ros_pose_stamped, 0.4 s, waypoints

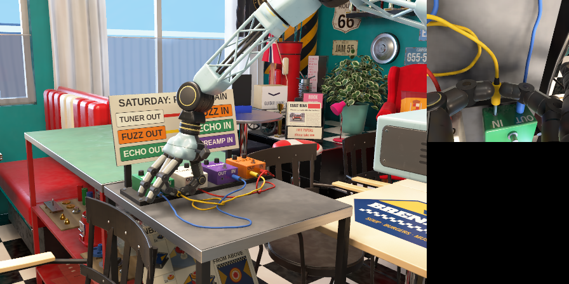R 836 126 32, 1 22 -97, 6 97 22, 5, tips 0 -17 157, 30 100 175, 0 11 160, -30 95 176. Camera -167 787 436, 77 -61 -21, -62 -79 1
pose: {position: {x: 0.8361, y: 0.1259, z: 0.0320}, orientation: {x: 0.033, y: 0.993, z: 0.112, w: 0.003}}
gripper: {position: 0.0052}
thumb: {thumb_x: 0.0000, thumb_y: -0.0170, thumb_z: 0.1568}
index: {index_x: 0.0303, index_y: 0.0998, index_z: 0.1747}
middle: {middle_x: 0.0000, middle_y: 0.0115, middle_z: 0.1597}
ring: {ring_x: -0.0303, ring_y: 0.0950, ring_z: 0.1760}

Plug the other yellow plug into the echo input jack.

pose: {position: {x: 0.8382, y: 0.1258, z: 0.0317}, orientation: {x: 0.033, y: 0.993, z: 0.112, w: 0.004}}
gripper: {position: 0.0000}
thumb: {thumb_x: 0.0000, thumb_y: -0.0030, thumb_z: 0.1482}
index: {index_x: 0.0303, index_y: 0.0995, index_z: 0.1749}
middle: {middle_x: 0.0000, middle_y: -0.0097, middle_z: 0.1465}
ring: {ring_x: -0.0303, ring_y: 0.0955, ring_z: 0.1758}
